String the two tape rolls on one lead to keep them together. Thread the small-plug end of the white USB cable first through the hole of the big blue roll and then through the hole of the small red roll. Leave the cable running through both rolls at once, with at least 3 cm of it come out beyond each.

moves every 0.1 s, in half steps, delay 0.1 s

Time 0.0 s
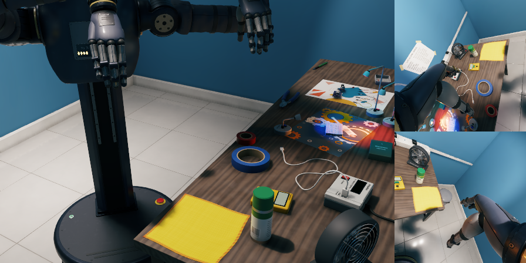C528 R454582465500600500525500403096t515488623i521606624m504606625r487607622l472604602e368544474 L532580517500600501475499597096t515512623i521394624m504394625r487393622l472396602e548583598

hold
Lm500502500
Li498500500m500519499r500511501l500502501
Li496500500m500544485r500542494l502524507
Li495500500m502556462r502564467l506554496
Lm502543456r503553448l507562468
Li498500500m502519467r502525453l504539454
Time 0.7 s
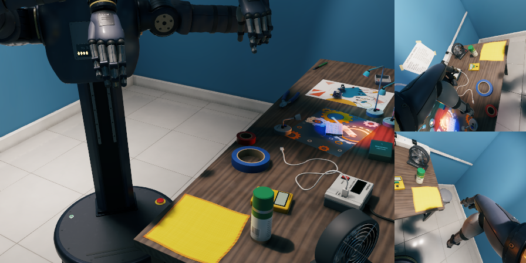C528 R454582465500600500525500403096t515488623i521606624m504606625r487607622l472604602e368544474 L532580517500600501475499597077t515512623i517395624m505446601r488448604l476435606e548583598

R500500500 Lr501504475l502513462
Lm500501494l500499484
Lm500500496r500499497l501500495
Rm500498500 Lr500500498
Ri498500500m500481499r500489501l500498501 Ll500500498
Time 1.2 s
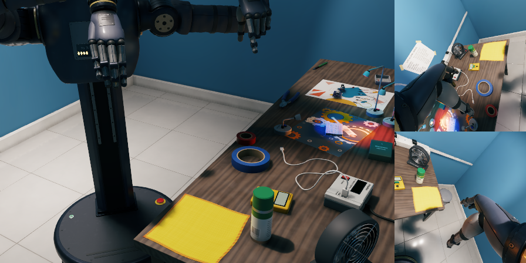C528 R454582465500600500525500403096t515488623i521606624m504606625r487607622l472604602e368544474 L532580517500600501475499597072t515512623i516395624m506456576r490460567l479461561e548583598

Ri496500500m500456485r500458494l502476507
Ri495500500m502444462r502436467l506446496 Ll500500499
Rm502457456r503448447l507438468
Ri498500500m502481467r502476454l504461454
Rr501496475l502487462
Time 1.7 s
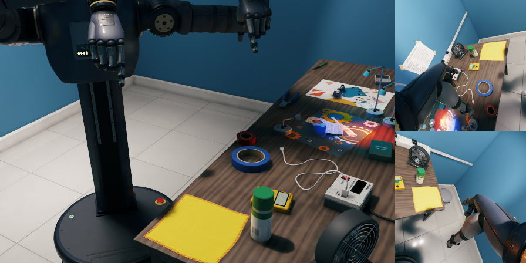C528 R454582465500600500525500403072t515488623i516604624m506545586r490540581l478542588e368544474 L532580517500600501475499597072t515512623i516395624m506456575r490460566l478461560e548583598

Rm500499493r500500493l500501484
Rm500500496l501500495
R500504500r500500498 L498504499
R500514500l500500498e500514500 L498514499e500514500
R499528502e500530500 L500528500e500528500
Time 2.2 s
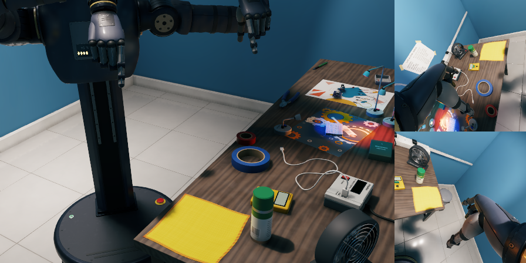C528 R454583465500600500525500403072t515488623i516605624m506544575r490540567l479539561e368544474 L532581517500600501475499597072t515512623i516395624m506456575r490460566l478461560e548584598

R500540500l500500499e500540500 L500540500e500540500
R500550500e498544499 L500550500e499550502
R498550499e498544499 L500548500e499550502
R498542499e498542499 L499542502e500542500
R500538500e500540500 L499538502e500538500
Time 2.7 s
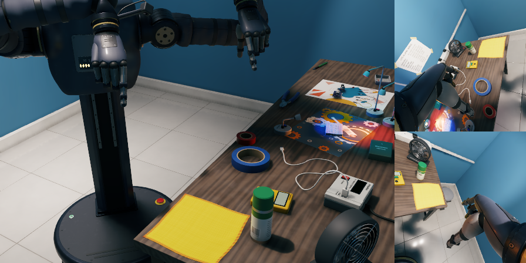C528 R454595465500600500525500403072t515488623i516605624m506544575r490540566l478539560e368555473 L532593517500600500475500597072t515512623i516395624m506456575r490460566l478461560e548595598

R500538500e500540500 L500538500e500538500
R500536500e500538500 L500538500e500538500
R500536500e500538500 L498538499e500538500
R500538500e500538500 L498538499e500538500
R500538500e500538500 L500536500e500538500
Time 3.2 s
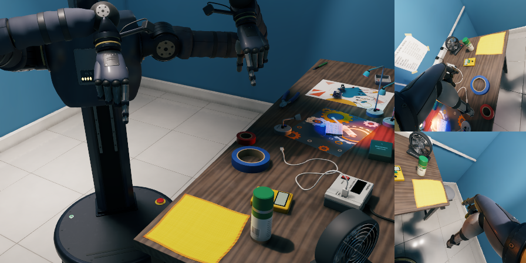C528 R454606465500600500525500403072t515488623i516605624m506544575r490540566l478539560e368566473 L532604517500600501475500597072t515512623i516395624m506456575r490460566l478461560e548606598

R500536500e500538500 L500536500e500536500
R499534502e499536502 L499534502e500534500
R499526502e500534503 L499526502e502528497
R498512499 L500512500
hold
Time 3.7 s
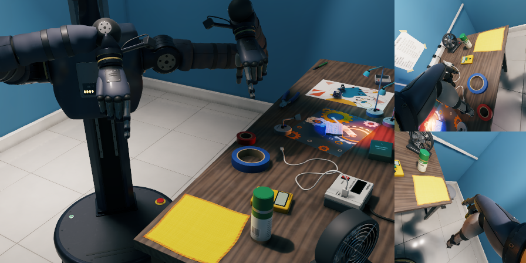C528 R454614465500600500525500403072t515488623i516605624m506544575r490540566l478539560e368576474 L532613517500600501475499597072t515512623i516395624m506456575r490460566l478461560e548615598

hold
hold
hold
R514508508500494497500t500502500i500499500 L500508503499504502500t500498500i500501500
R529512518499488494500t500510501i499491501 L501514506499508504500t500490501i499509501
R546518528500480490500t500512501i499489501 L503522510498514506500t500488501i499511501
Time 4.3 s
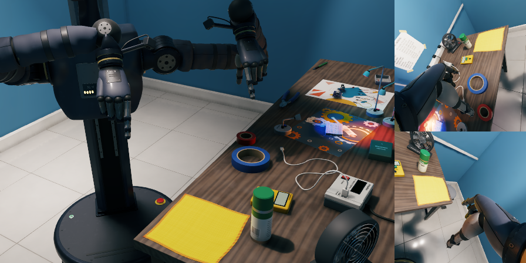C528 R455615466501600500527500404071t515488623i516605624m506544575r490540566l478539560e368577473 L532613517500600500476500597071t515512623i516395624m506456575r490460566l478461560e548617598

R561524535501474486500t500515501i500484501 L505528514499518509500t500492501
R569528540500472483500t500514500i500486500 L504534515499520509500t500493500i500507500
R574530544500470483500t500513500i500487500 L504536515497522510500t500495501i500505501m500500499
R577530544502468484500t500514500i500488500 L505536516499524512500t500490501i501510501m500500498r500499498l501500498
R580532543503468482500t500503500i500498500 L507536517501526513500t500498500i500501500m500501500r500499500l501500500
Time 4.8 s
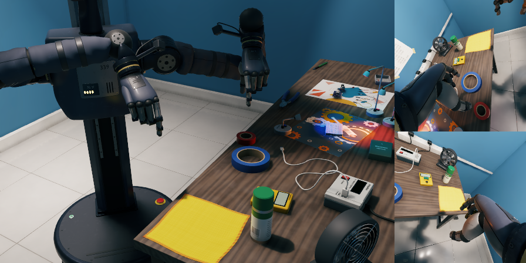C528 R472621476513599502549495413040t515509624i515584625m506544575r490540566l478539560e376583472 L533621521491600499493500600051t515498624i515409625m506456575r490460566l478461560e545630600

R580532543504468481500t500507500i500493500m500500498r500501499l501500499 L505538516501526513500
R579532545506468482500t500502500m500500499r500501500l501500500 L504538518501526513500t500503499m500500501r500500501l500500501
R580532543507468483500i500495500e540534507 L506538519503528512500
R580532543507468483500t500503500i500497500m500500501r500500501e539524511 L506538519503530512500e490516510
R578532542509470484500i500497500e543532512 L506538519504532515500e494504515
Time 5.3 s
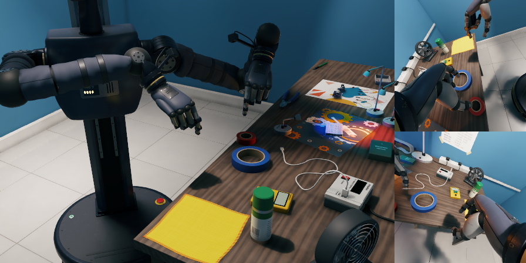C528 R495630488526596513572489431027t515517624i515575625m506544573r490541566l479539559e387594473 L534631526480598504518500598048t515496624i515410625m506457574r490460566l479461560e540641602

R578532539509470484500t501510499i501490499m500500498r500500498l500500498 L506536519504532515500e498490520
R576536538511472485500t500501500i500498500m500500501r500500499l499500500 L506540519505532514500e500482520
R573540538512474487500t500508499i500493499m500500499r500500499l500500499 L506544519508532513500e503480517
R567550534511476488500t499497500i499504500m500500502r500500501l500500501 L504552518508528513500e502488511
R554558527507480490500m500500501 L504556515506524509500
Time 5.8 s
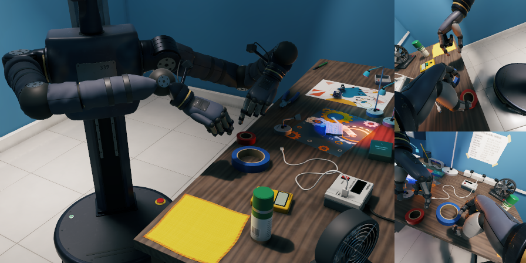C528 R516639500533590530586484452018t516523624i516569625m506544574r490540565l478539559e401605478 L535643532469594517547500588049t515497624i515410625m506456574r490460566l479461560e540638606

R535554516505486494500 L501550508504516505500
R517542507 L500538503
R503524502501498498500 L499520502500502500500
hold
hold
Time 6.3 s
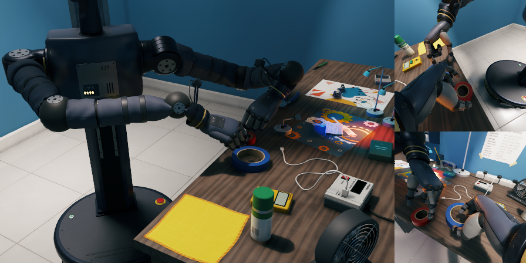C528 R525651505533587537591482462022t515521624i515572625m506544575r490540566l479539560e407616483 L536654534467591523558500581049t515497624i515410625m506456574r490460566l479461560e539640607

hold
R497514498 L500512500
R494530498 L498526499
R494538498 L498534499
R497538500t500504500i500497500 L500534500t500499499i500503496
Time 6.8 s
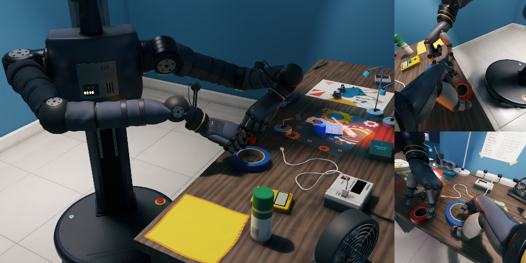C528 R524654505533587537590482462022t515521624i515572625m506544575r490540566l479539560e406618483 L536657534467591523558500581049t515497624i515410625m506456574r490460566l479461560e538641608

R499528502t500505500 L499530502t500495493i500505493
R499516502i500497500 L499524502i500505492
R498508499t500504500i500496500 L500514500t500496493i500504492
Lt499495493
Rt500503500i500496500 Lt498494498i500503500m500500499l500500499
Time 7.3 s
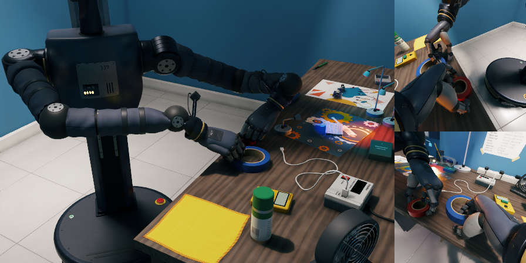C528 R524661505533587537591481462016t515526624i515569625m506543574r490540566l479539560e406621483 L536664534467591523558500581041t517492617i515416617m506456574r490460566l479461560e536643609

Rt500503500i500496500 Lt500490499i501508501m500500497r500500497l500500498
R500498500 Lt501488500i502513500l501500497
Rt500503500i500496500 Li502513498m500500497r500500497
Rt500503500i500496500 Lt501488499m500500497r500500497l501499497
R500496500t500503500i500496500 L500498500t501488498m500500497r500500497
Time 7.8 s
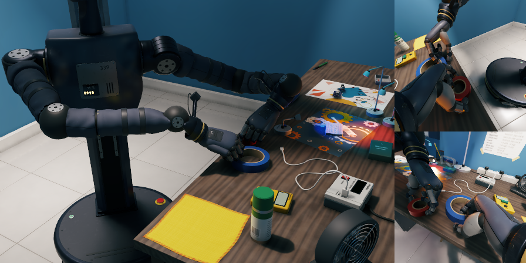C528 R524661505533587537591482462009t515529624i515565625m506543574r490540566l479539560e406621483 L536664534467591523558500581036t516488615i516418616m506456571r490460563l479461557e536643609

R495484496t500503500i500496500 L497484498m500500497l500500498
R489470492500502500500t500503500i501495500 L496472492500498500500m500500497r500500497l500500498
R474464478501504498500t500499500i500499500 L492468484500496500500
R460464466501504498500t501505499i501494498m500500499r500500499l500500499 L488472476500494500500m500500497r500499497l500499498
R452468458500504497500t501513496i502487495m500500497r500500497l501500497 L482480470502492501500e511482491
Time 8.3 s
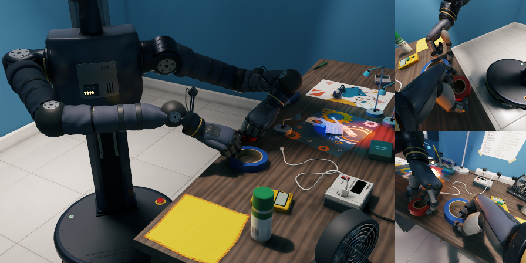C528 R521656502534586537590481460003t515533624i516559626m506543574r490540566l479539560e403618480 L535659532467591523557500582036t516488615i516418616m506456567r490460559l479460554e538642608

R445474453498504499500t500502500i500498500m500500499r500500501l501500500 L480486466502492501500t501489499m501500497l500499498e513480489
R439480448498506499500t499501501i499501502m500500501r500500501l500500501 L478492459500490500500m500499498r499499499e512482487
R437484444500506497500t499496502i499505502l500500502 L475494452498488499500e513482485
R432488441501506498500t501506498i501495498m500500499r500500499l500500499 L473496446500486500500
R429490438501506498500t500501499i500497499m500500501r499500500l501500500 L469496440500486500500t502488499i500512497m500499499r500499499l500499499
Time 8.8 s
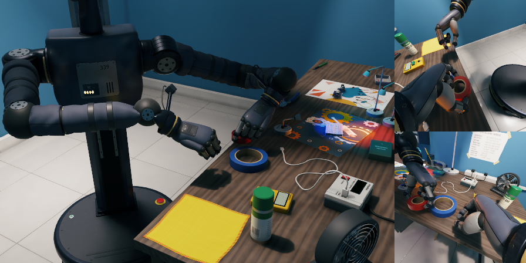C528 R506649489538586534587479456000t515537624i516556625m506543574r490540566l479539559e386615472 L529656522465591520550500587037t516488615i516418616m506455563r490458557l478459551e541636604

R429494438500506497500t501507498i501493498m500500498r500500499l500500499 L467498437498486499500
R430498440498506499500t501510496i502489496m500500497r500500497l500500498 L467500434497484500500
R437500447498506499500t501514495i502487494l501500497 L467502439499484502500
R447500454500506497500t499497502i499505502m500500502r500500502l500500501 L472504447499486502500
R450500456t500498501i500502501m500500502r500500502l500500502 L476508451498488499500e511474471
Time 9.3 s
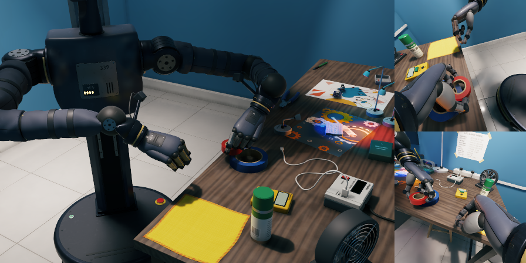C528 R487648472542585531584477451000t515541622i517551624m506544571r490540563l479539557e366615468 L520656505462591516537499593037t517489615i514419615m506454562r490458556l478458551e547625597

R447500454500504500500t500499500m500500499r500501500l500501500 L476518448498488499500e502524460
R450502456500506500500t500498501i499503501m500500501r500500501l500500501 L475526450497488500500e495554459
R467502471t500498501i499503501 L481532464499492502500e493546473
R483500485t500499501 L490532483500496500500
R494500495500500500500 L496522495t498489499r500499500
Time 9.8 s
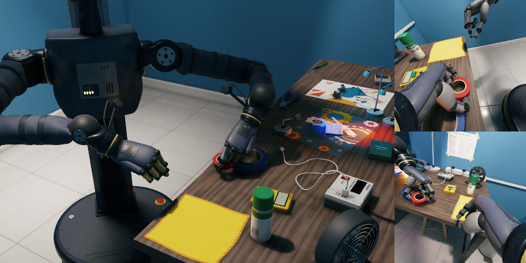C528 R474648461544585529581476447000t515538624i516556626m506543573r490540565l478539559e353616468 L514661492461591511528500596036t519488615i514419615m506454562r490458556l478458551e548629587

hold
R503502500 L502514501t496488499
hold
hold
hold
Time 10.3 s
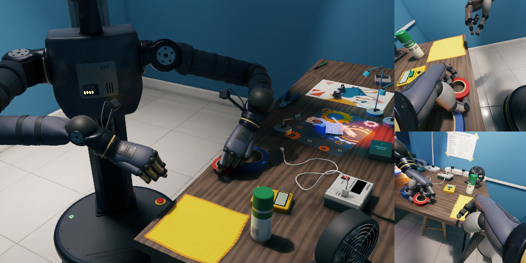C528 R474648460544585529581476447000t515538624i516556626m506543574r490540566l478539559e353616468 L514663491461591511527500596036t518489615i515420615m506454562r490457556l478458550e547631587

hold
Rt500494500i499505500 L500498503t500492499i501507499
Rt500486500i499513500 L500494503t500498500i500502500
Rt500483500i499516500 Lt500501502i500499502
L500494500t500502504i500498504
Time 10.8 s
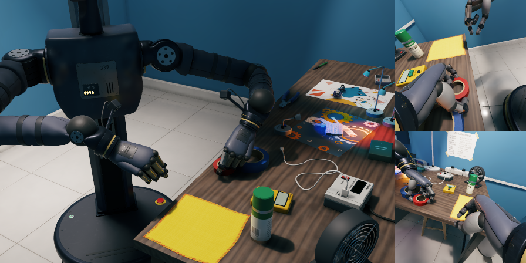C528 R474648460544585529581476447004t515533624i515561626m506544574r490540566l478539559e353616468 L514663491461591511527500596037t516489615i515420615m506454562r490457556l478458550e547630587

L500480500t500503506i500497506
Rt500498500 L500462500t500503507i500499507m500500501r500500501l500500501
L506444499500502497500t502504505i500495506m500501505r500502503l500502504
R503500502 L517436500499504494500t501500500i501498499m500502512r500503510l501503509
R510500510 L547446500497512488500t501492490i502508484
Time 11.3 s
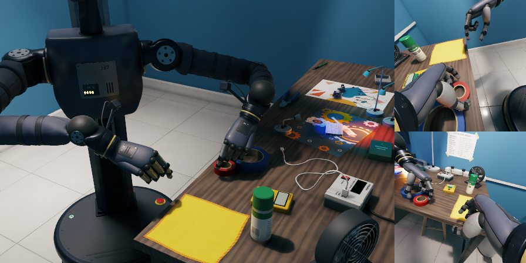C528 R474648460544585529581476447023t515520624i515573626m506544574r490540566l478539559e353616468 L514655491462592511528500596044t516494623i514416624m506455564r490457557l478458552e548628586

R518498516500498500500 L574460500492522480500t499489483
R525498520 L586474501489526477500t499490485i501508488
R527498524499498502500 L590486501489526477500t499493491i501508497
R534498532500496503500 L592492503489526475500t500492497i501512499
R543498539502496501500 L592496503486526475500t501488499i501512500
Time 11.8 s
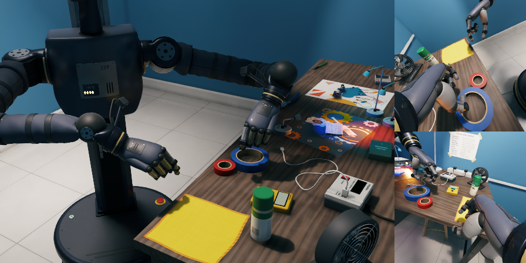C528 R479648465543585530582476448023t515520625i515573626m506544574r490540566l478539559e358615468 L534645491480598509545501589025t516481607i516426608m506456574r490460566l479461560e549627580

R552498545502496501500 L592500503485526477500t501491500i501505500
R558496549500494503500 L592502503485524477500t501494500i501505500
R565494557500494503500 L592504503485524477500t500495500i500503500
R569496562502494501500 L591506504484526478500t499505499i500503499
R573496566500492500500 L591506504482526480500t500502500i500501500
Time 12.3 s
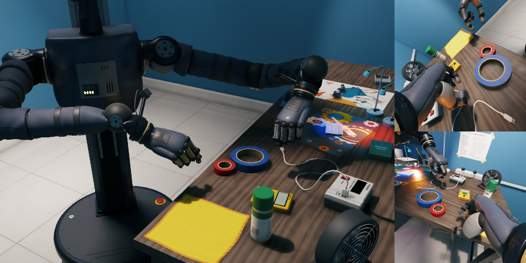C528 R494647478540586533585479452023t515520625i515573626m506544574r490540566l478539559e373614469 L561645492503600497565500576007t517469607i518438608m506456574r490460566l479461560e549626575

R578496566500492503500 L594508504480526480500t501500500
R578498569500492503500 L594516504479526482500t501496499i501504499m500500499r500500499l500500499
R577504568502494501500 L591522504479526482500t500498500i500501500m500499500r499500500l501500500
R570510560502494501500 L584534504482524484500t500498499i500502499m500500499r500500499
R558516552499494502500 L572544503483520485500t500499501i500498501m500500501r500500501l500500501
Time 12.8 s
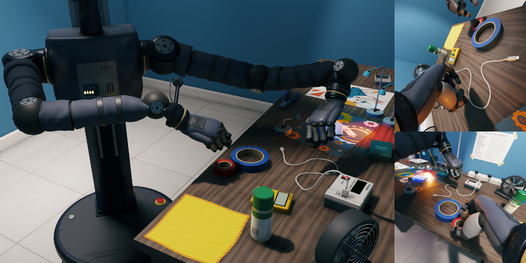C528 R515647497535586536589481459023t515520625i515573626m506544574r490540566l478539559e396613476 L587649492515596476582501557005t518469606i519441607m506456574r490460566l479461559e548625566

R537522534 L546548501490512490500i500498500
R517522517 L522542501495506494500
R504512505501500498500 L506522499
hold
L500500500
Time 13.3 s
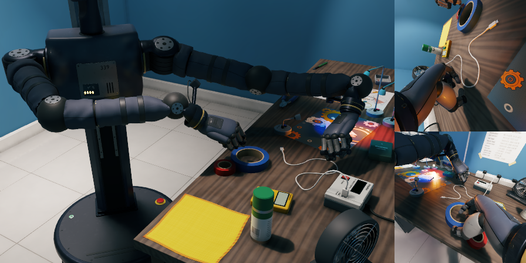C528 R524652505534586537590482461023t515520625i515573626m506544574r490540566l478539559e406615482 L598659492519592466588500548005t518468607i518439607m506456575r490460566l478461560e547623558

hold
R500502500 L500502500
R500514500 L499510502
R500526500t500505500i500494500 L499522502
R500532500t500506500i500493500 L499524502
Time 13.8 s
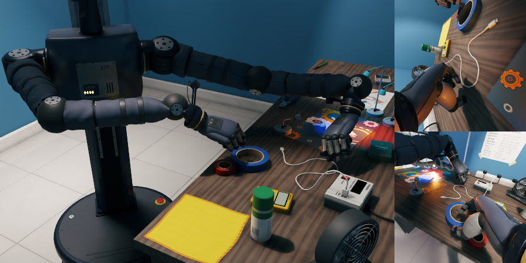C528 R524653505534586537590481461023t515520625i515573626m506544574r490540566l478539559e406616482 L598661492519592466588500548005t518468607i518439607m506456575r490460566l478461560e547623558

R500534500t500506500i500493500 L498522499
R500528500t500505500i500492500 L498520499
R500522500t500505500i500493500 L500518500
Rt500505500i501492500 L500510500
Rt500505500i501493499
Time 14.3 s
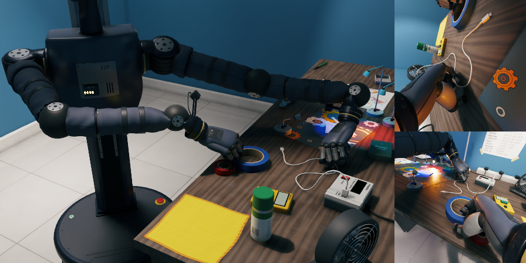C528 R524661505534586538590481461010t515528625i515563626m506543574r490540566l478539559e406621483 L598666492519592465588500548005t518467606i518438607m506456575r490460566l478461560e547626558

R500500500t500505500i500498499 Li499501501
Rt500504499i501493498
Rt501511497i502487496m500500498r500501498l501500498 L500506500
Rt501516494i503480493m500500497r500500497 Lt500499500
Rt501517494m500500497l501501497
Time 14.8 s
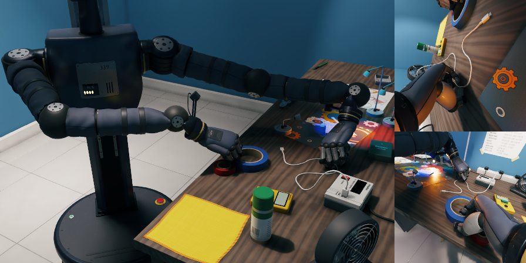C528 R524661505534586537590481461005t515531625i516559626m506543574r490540566l478539559e406621483 L598666492519592465588500548005t517468606i518439607m506456575r490460566l478461560e547626558

Rt502518494i504481493m500500497r500500497
Rm500500497r500500497l501500497 Li499500502
Ri503481493m500500497r500500497l500500498
Rm500500497r500500497l500500498 Li499499502
Rm500500497r500500497l500500498
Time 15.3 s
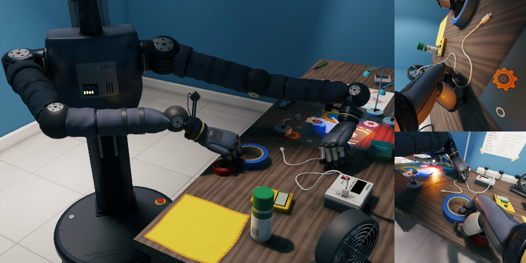C528 R524661505534586537590481461004t515532624i519558626m506544569r490540561l479539555e406621483 L598666492519592465588500548004t517467606i518440608m506456575r490460566l478461560e547626558

Lt500496500i500504501
Ri503482493m500500497r500501498l500501498
Lt500496500i500505500
Li501505500
Rm500501498r499501499l500501499 Li500505500
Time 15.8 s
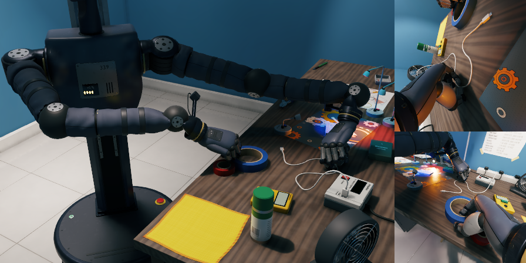C528 R524661505534586537590481461004t515531624i516557626m506544565r490541558l479540552e406621483 L598666492519592465588500548000t517463606i518443608m506456575r490460566l478461560e547626558

Lt500499500i500504500
Lt500498500i500504500
Rr500501499 Lt500497500i500504500
Lt500496500
Lt500496500i500504500
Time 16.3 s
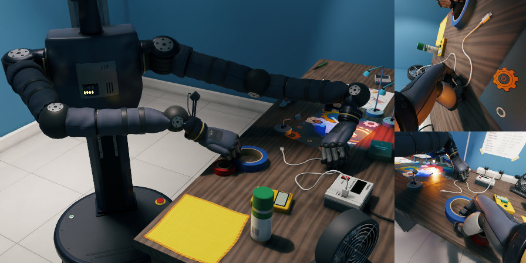C528 R524661505534586537590481461005t515531624i516557626m506545563r490542556l478541551e406621483 L598666492519592465588500548000t517461606i519448607m506456574r490460566l478461560e547626558

Lt500496500
Lt500501500i501504499
R501502498 Lt501498498i501503498m500500499r500500499l501500499
Lt501494496i501506496m500500497r500500497l501500498
Lt501490494i501509494l501500497
Lt501489495i502509495m500500497r500500497
